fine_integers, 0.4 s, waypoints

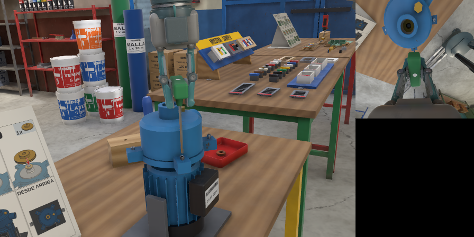R 765 222 312, -3 0 -100, -80 -60 3, 20. Base. Camera 490 680 451, 50 -81 -31, -86 -51 -5
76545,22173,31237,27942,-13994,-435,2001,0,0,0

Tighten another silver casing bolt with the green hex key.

76557,22163,30885,31135,444,-276,1176,-2,6,-1
